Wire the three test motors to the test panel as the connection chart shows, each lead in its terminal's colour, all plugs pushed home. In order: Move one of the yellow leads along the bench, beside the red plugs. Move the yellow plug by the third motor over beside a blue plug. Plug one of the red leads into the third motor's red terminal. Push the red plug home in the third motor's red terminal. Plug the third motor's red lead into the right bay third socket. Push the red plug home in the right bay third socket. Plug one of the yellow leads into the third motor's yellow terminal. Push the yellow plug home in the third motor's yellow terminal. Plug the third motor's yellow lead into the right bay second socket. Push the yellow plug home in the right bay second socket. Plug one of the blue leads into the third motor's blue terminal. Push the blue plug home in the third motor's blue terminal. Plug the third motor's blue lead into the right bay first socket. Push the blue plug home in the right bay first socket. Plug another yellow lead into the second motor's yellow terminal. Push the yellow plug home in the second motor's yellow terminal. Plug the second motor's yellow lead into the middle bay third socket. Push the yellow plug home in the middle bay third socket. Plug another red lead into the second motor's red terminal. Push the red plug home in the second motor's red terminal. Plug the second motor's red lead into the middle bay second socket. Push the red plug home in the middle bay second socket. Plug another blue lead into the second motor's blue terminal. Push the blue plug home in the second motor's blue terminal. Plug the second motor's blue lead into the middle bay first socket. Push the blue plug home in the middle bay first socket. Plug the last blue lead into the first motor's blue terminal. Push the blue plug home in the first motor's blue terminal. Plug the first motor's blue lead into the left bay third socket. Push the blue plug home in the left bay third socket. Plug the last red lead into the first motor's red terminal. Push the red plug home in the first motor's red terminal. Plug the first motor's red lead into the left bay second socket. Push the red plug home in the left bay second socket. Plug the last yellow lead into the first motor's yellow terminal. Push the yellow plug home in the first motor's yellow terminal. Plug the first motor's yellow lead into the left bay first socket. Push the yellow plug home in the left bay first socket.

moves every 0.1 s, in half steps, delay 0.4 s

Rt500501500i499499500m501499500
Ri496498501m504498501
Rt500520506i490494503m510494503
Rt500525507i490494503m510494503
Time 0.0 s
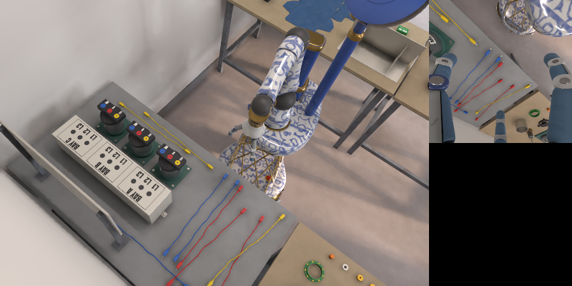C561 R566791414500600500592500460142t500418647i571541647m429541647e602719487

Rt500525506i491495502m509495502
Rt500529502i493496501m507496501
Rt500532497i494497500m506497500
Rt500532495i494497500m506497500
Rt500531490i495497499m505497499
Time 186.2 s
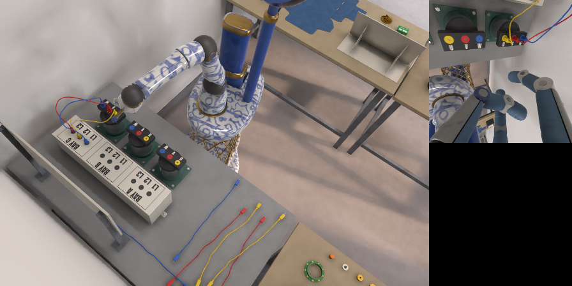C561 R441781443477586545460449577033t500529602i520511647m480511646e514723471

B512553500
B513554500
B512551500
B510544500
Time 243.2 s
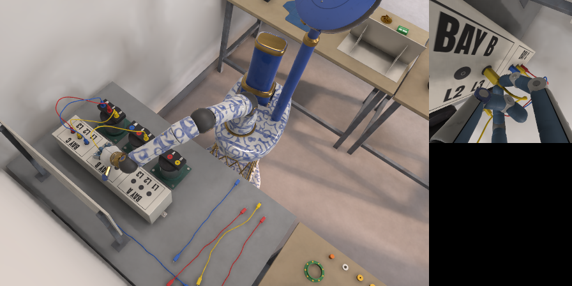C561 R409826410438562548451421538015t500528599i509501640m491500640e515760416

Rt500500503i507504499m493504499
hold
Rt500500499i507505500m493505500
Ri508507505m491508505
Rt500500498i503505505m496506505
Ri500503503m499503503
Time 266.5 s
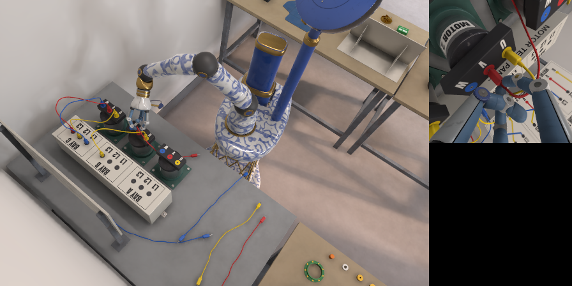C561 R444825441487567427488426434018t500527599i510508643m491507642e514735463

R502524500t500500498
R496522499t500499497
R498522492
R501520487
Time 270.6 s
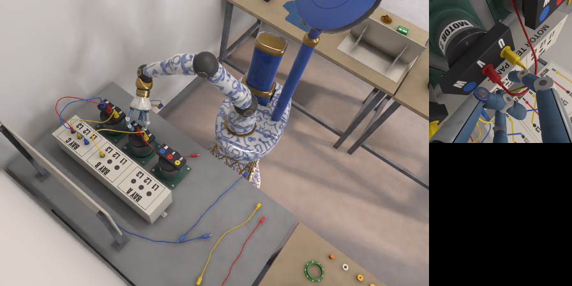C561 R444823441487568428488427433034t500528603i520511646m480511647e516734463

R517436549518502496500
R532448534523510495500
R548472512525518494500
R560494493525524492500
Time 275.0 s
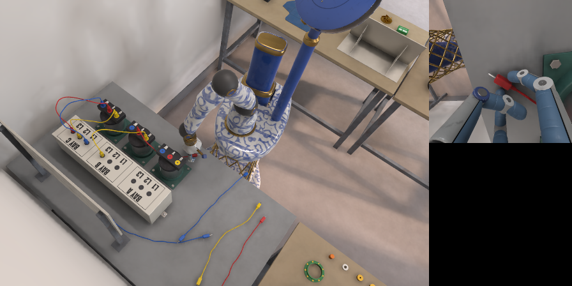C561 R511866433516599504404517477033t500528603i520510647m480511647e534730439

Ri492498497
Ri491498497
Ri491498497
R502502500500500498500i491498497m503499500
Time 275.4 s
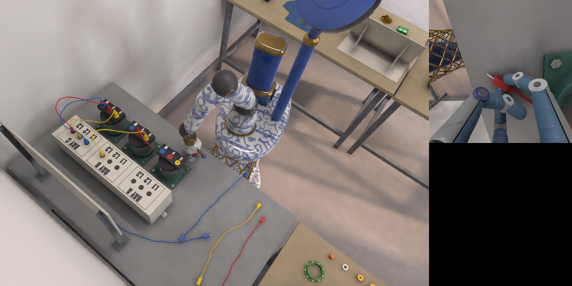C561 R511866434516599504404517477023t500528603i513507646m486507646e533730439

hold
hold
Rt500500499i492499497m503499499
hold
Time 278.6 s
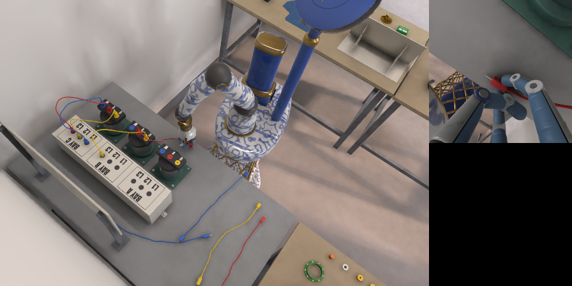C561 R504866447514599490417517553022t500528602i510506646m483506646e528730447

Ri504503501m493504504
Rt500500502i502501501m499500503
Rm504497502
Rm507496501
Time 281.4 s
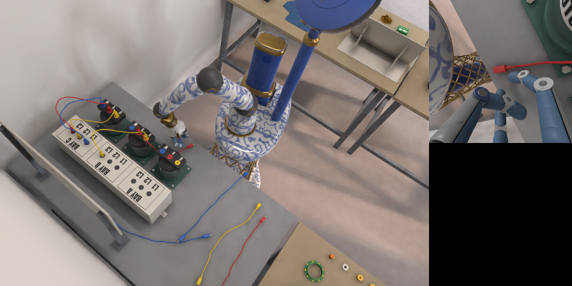C561 R498857448546589494412546512033t500528602i519512646m480512647e519737445

R500500500
hold
hold
R501498496500492502500
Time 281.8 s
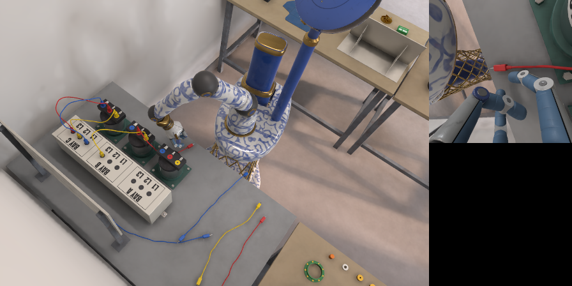C561 R497857448550586497414550506033t500528603i519512646m480512647e516739444

R503498493500482502500
R504498491499474504500
R504500491499472504500
R504498491499472504500
R504498491499472504500
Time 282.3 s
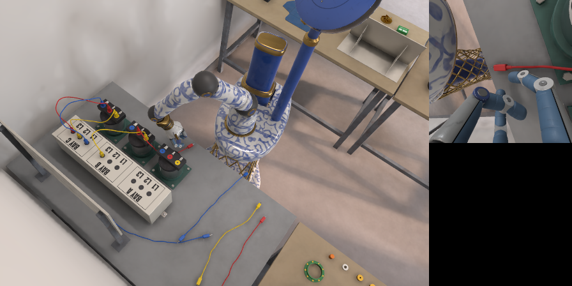C561 R497857447550587498413550504033t500528602i519512646m480512647e516739443

R504498491499472504500
R506498490499472504500
R504498491499472504500
R505498493499472504500
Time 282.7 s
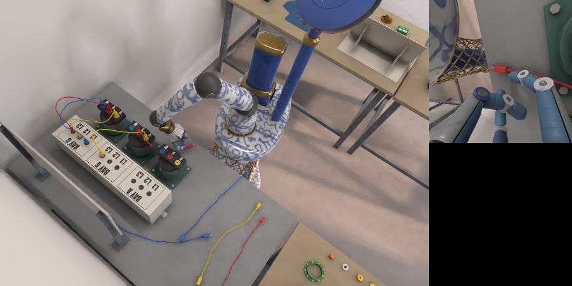C561 R498857446546588508413547484033t500528603i519512646m480512647e520737441

R505498493499476504500
R503500493498482502500
R501500496500488500500
hold
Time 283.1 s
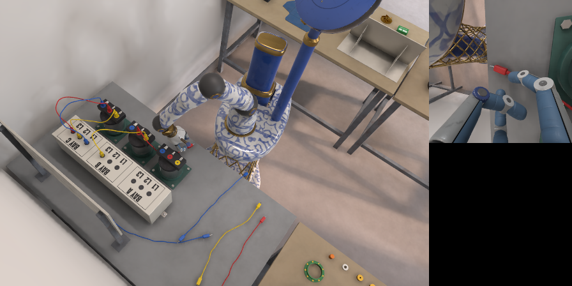C561 R499857444541590516417544466033t500528602i519512646m480512647e523736439

hold
hold
R510512506
R517526511500500502500
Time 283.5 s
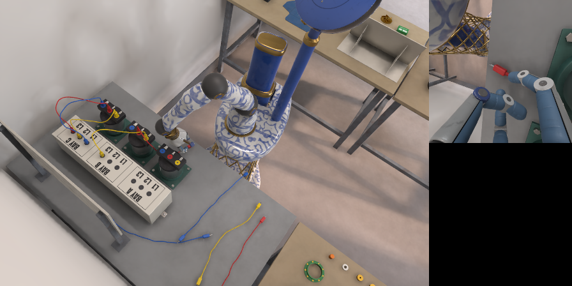C561 R499857443537590521421543456033t500528602i519512646m480512647e525735438

R519532510
R514530507
R510526506
R507522505
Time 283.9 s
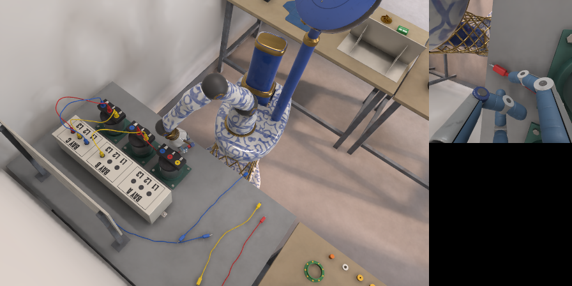C561 R500857443538590521421543456033t500528603i519512646m480512647e524735438

R505514503
hold
Ri501500501
hold
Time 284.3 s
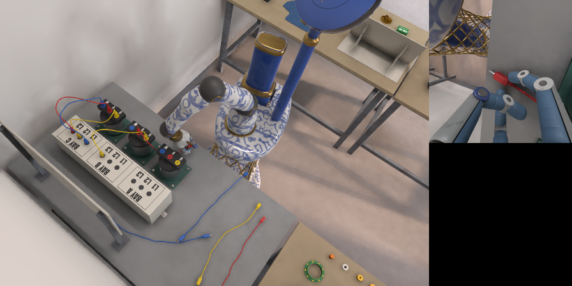C561 R503864445537591521421542456033t500528602i519512646m480512647e522738437

Ri493496501m507496501
Ri485491493m511494498
Ri486493492m509495498
Ri490494493m506497498
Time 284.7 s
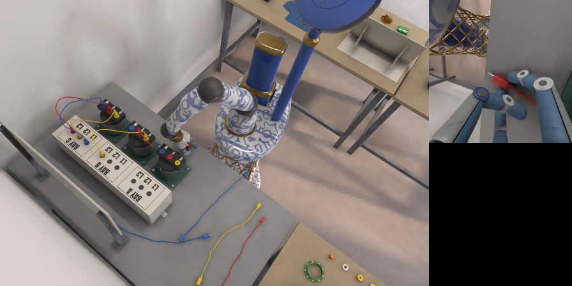C561 R504866445537591521421542456032t500528603i519511646m480511646e521738436

Ri494499497m507499498
Ri495500498
Ri495501498
Rt500500499m507499497
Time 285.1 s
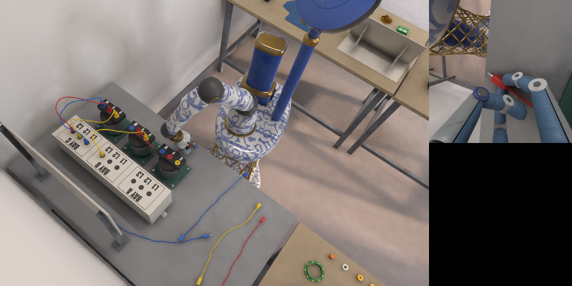C561 R504866446537591521421542456022t500528602i511505643m485507647e521738436

Rt500500497
hold
hold
hold
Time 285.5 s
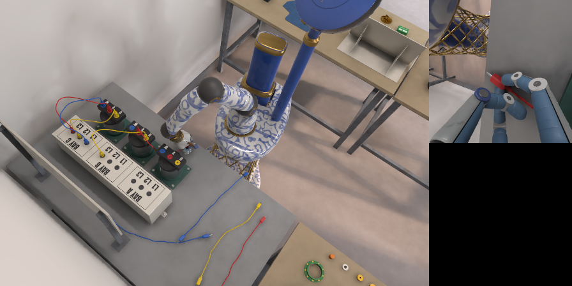C561 R504866446537591521421542456021t500528603i512505643m486506647e521738436

Rt500500501i490496498m510496497
Rt500500502i485494491m516493491
hold
Rt500500502m516496491
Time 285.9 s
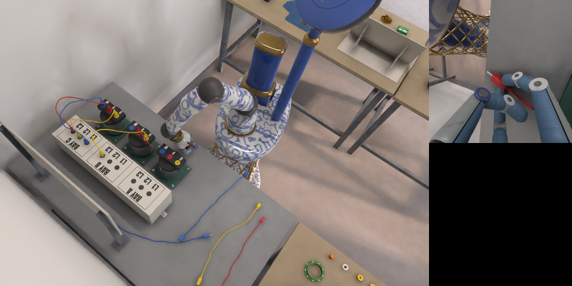C561 R504866446537591521421542456021t500528600i512505643m486506646e521738436

Ri487499492m515499493
Rt500500498
Ri486499492
hold
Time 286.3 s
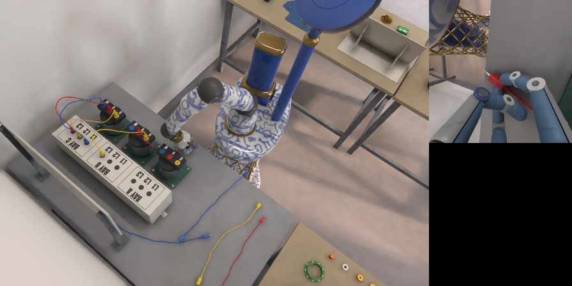C561 R504866446537591521421542456019t500528602i511501642m486501645e521738436

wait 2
R497474497498500502500
R491448496497502505500
R485428495494504510500
R477418497491508514500
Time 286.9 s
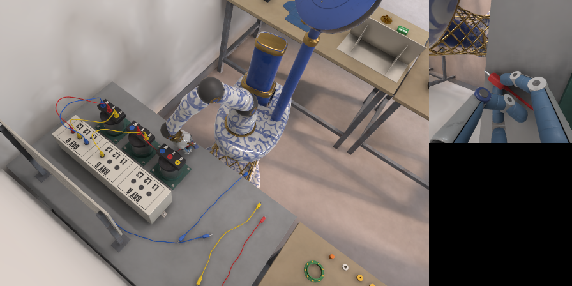C561 R504866446537591521421542456019t500528600i512501642m487502645e521738436

R471406498490514521500
R466400502489518525500
R464396502488518527500
R463396500490518527500
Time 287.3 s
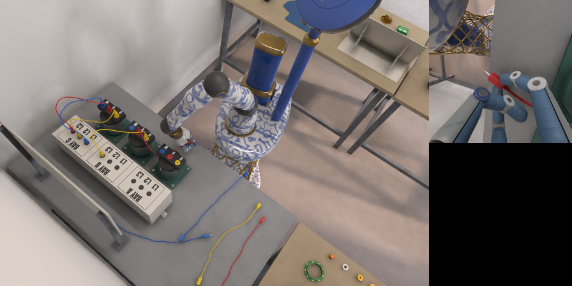C561 R502857445533593518418538456019t500528600i512501642m487502645e528732441

R463396500490518527500
R461398501492520528500
R461398501492520528500
R461396501492518528500
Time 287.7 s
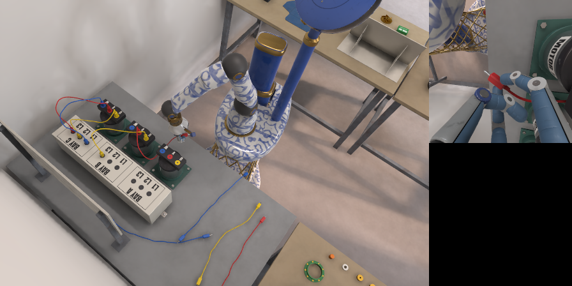C561 R495836444518598507409519463019t500528600i512501642m487502645e544722455

R463396500494518530500
R463398498496520530500
R463398498496520530500
R461398499496518530500
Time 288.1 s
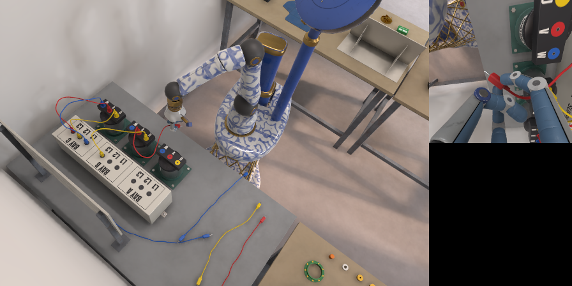C561 R485812444495600498403495478019t500528600i512501642m487502645e561718470

R461398499499518531500
R458400497499520533500
R454408494501520533500
R447420493501520533500
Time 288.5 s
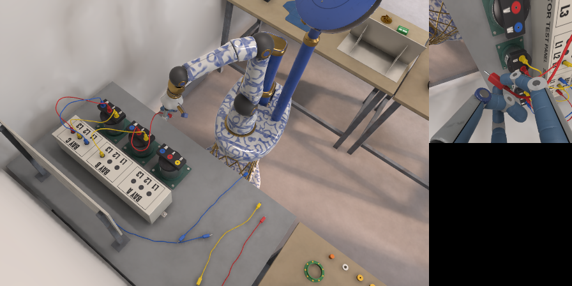C561 R477790444474597497404474491019t500528600i512501642m487502645e568718477

R436440488503520532500
R427462484503522532500
R416494480505522532500
R410524475507520529500
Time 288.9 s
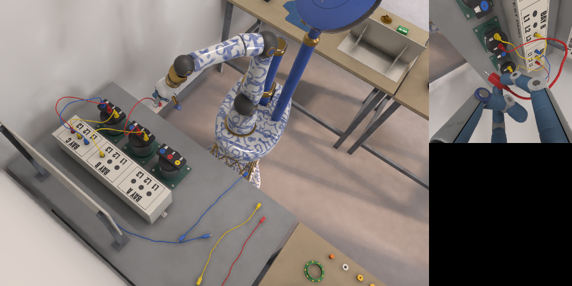C561 R469772444456590501410456503019t500528600i512501642m487502645e570718478

R409548469506516527500
R416562463505512523500
R427572457505508521500
R435578449505504521500
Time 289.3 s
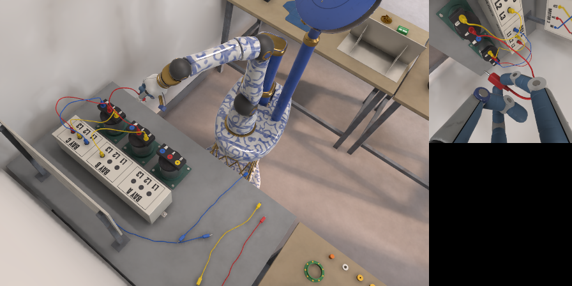C561 R454763441438578511424437515019t500528600i512501642m487502645e564718472

R446582442506498519500
R455586438506496517500
R465588436503494516500
R471588433503490514500
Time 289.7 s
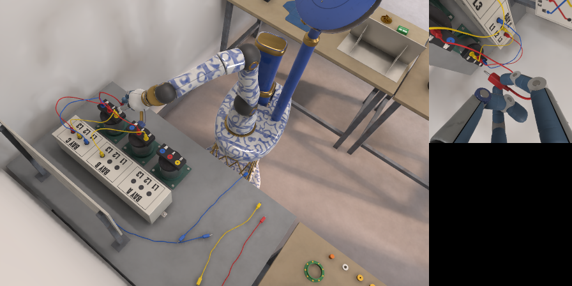C561 R434776433427565522438424519019t500528600i512501642m487502645e548721456

R475588432503488514500
R475588432503488514500
R478586437503490514500
R482582447503492514500
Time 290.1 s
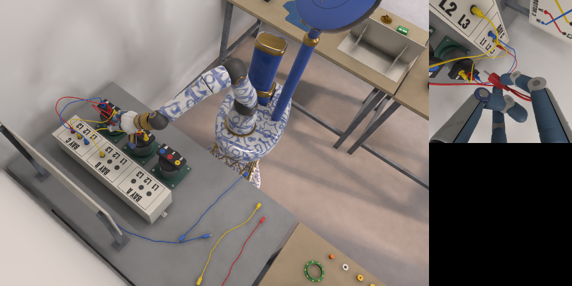C561 R425793421420555523447417515019t500528600i512501642m487502645e538727443

R490572465503494512500
R497558484503496512500
R500534498
R502514500
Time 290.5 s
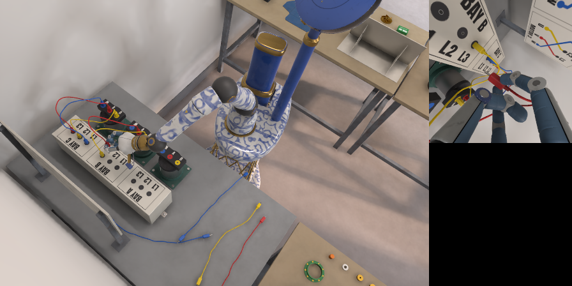C561 R420808409414548519453412511019t500528600i512501642m487502645e533734432

hold
hold
hold
hold
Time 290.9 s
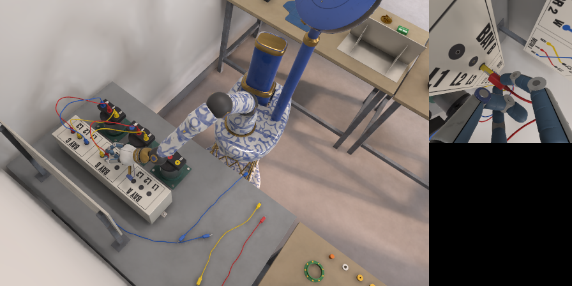C561 R418820404410541517460409508019t500528600i512501642m487502645e530742422

R500512498498500500500
R499524496
R500526498498500500500
R500520500
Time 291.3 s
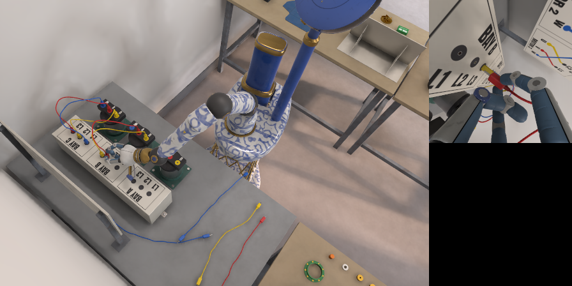C561 R418820404410541517460409508019t500528600i512501642m487502645e530742422

R500518500
R500516500
R500516500
R500518500
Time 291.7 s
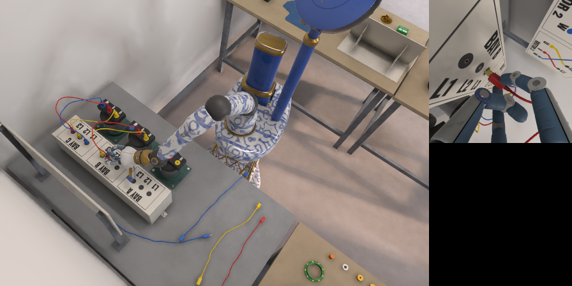C561 R418824403410541516460409509019t500528600i512501642m487502645e528744421

hold
R500506500
hold
R498502500
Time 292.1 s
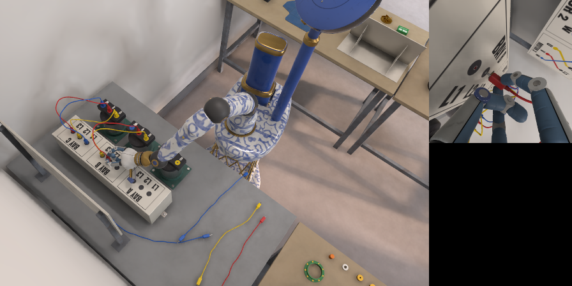C561 R418827404410540516461408509020t500528600i512503642m487503645e527746419

hold
hold
hold
Ri507504499m493504499
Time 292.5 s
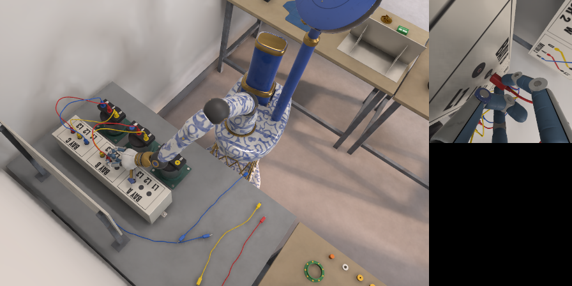C561 R418828403410540516461408509020t500528600i512504643m487504646e527746419

Rt500500501
Ri507504499m493504499
Rt500500502i507505499m492505500
Rt500500502i505504503m497503502
Ri501503504m500502502
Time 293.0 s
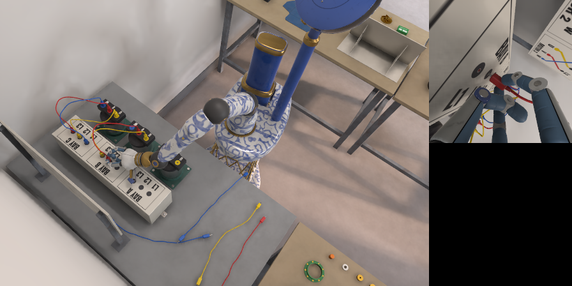C561 R418828403410540516461409509023t500528600i513505642m485505645e527747419

Ri498500503m502501502
Ri498500503
hold
Ri500501502
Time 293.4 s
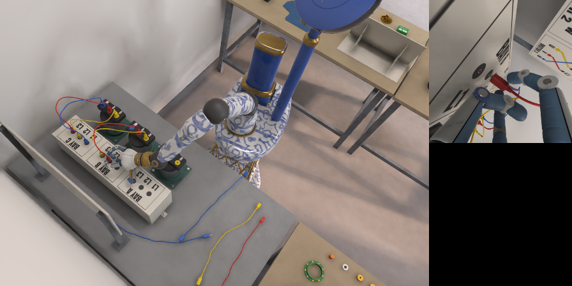C561 R418829403410541516460409509034t500528602i520510641m478510645e527747419

hold
hold
R500496502499496494500
R500492502499492486500
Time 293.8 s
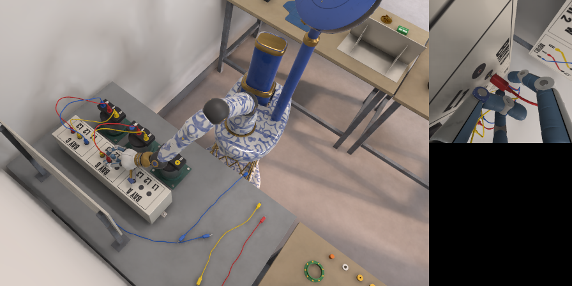C561 R418829403410541516460409509033t500528602i520511646m480511647e527747419

R501490504498488482500
R500492502498488480500
R500492502500488480500
R500490502500488480500
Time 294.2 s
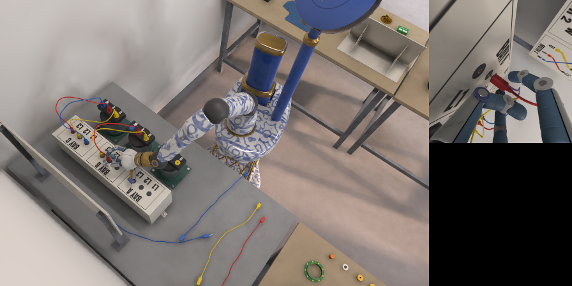C561 R418828403410542515459409509033t500528602i520511647m480511647e527746420

R500490502500488480500
R500490502500488480500
R498492502500490482500
R498492502500490484500
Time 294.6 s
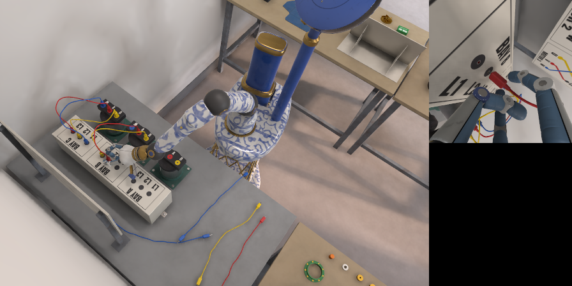C561 R418827404416554508446416506033t500528603i520512647m480511647e527741426

hold
hold
hold
hold
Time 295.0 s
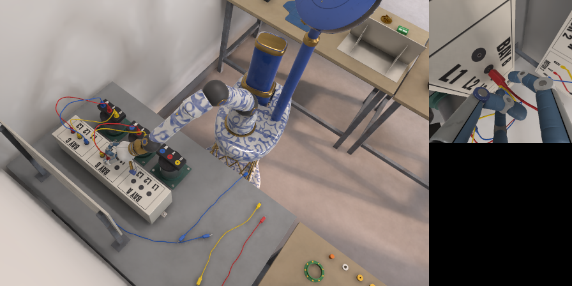C561 R419825404425566501434425500033t500528602i520512647m480511647e524737436

Ri492495500m507496501
Ri485491493m515492493
Ri485491492m515492492
Ri485492491m515492491
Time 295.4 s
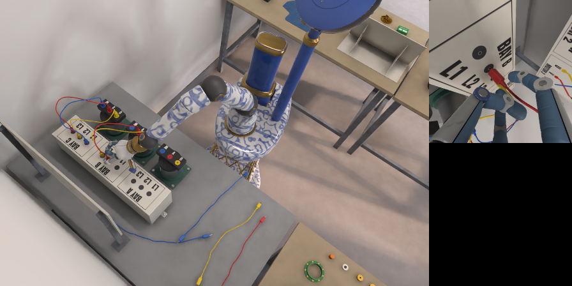C561 R419825404427568499432427499033t500528602i520512647m480511647e524737437

Ri486493490m514493490
Rm515494490
R502500500
Ri486495491m515496491
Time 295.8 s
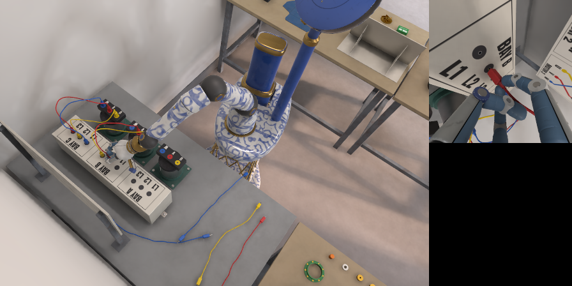C561 R419825404427568499432427499017t500528602i510505643m490504643e524737437

hold
Rt500500498
hold
hold
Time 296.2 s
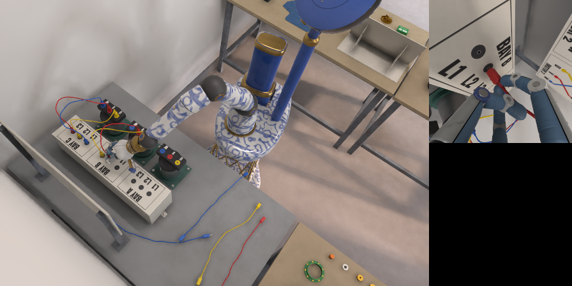C561 R418825404427568499432427499016t500528603i509503642m490503642e524736437

R498506500
R494514501
R498524500
R502532500500500498500
R502532500t500500501
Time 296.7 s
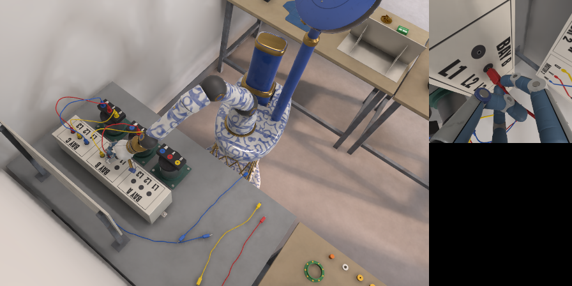C561 R418825404427568499432427499016t500528601i509503642m490503642e524736437

R498528500t500500502
R502522498
R503522495t500499499
R501512496t500499497
